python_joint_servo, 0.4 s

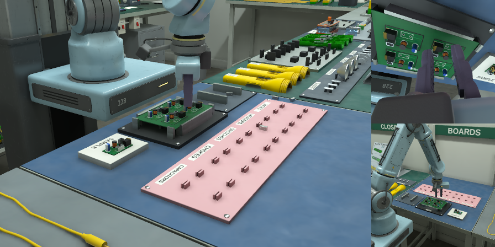R joints 18 28 0 127 -7 29 -57, 435 -125 66, 0 0 -100, 52 -86 0, 21. Torso joints 490. Base. Camera 841 -764 319, -50 78 -38, 84 54 0
arm.servo_j([0.318, 0.489, -0.004, 2.218, -0.124, 0.507, -1.000])
arm.gripper.move(0.021)
torso.move(0.490)
base.move(0.000, 0.000, 0.000)

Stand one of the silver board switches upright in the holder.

arm.servo_j([0.093, 0.577, -0.195, 2.081, 0.077, 0.586, -0.439])
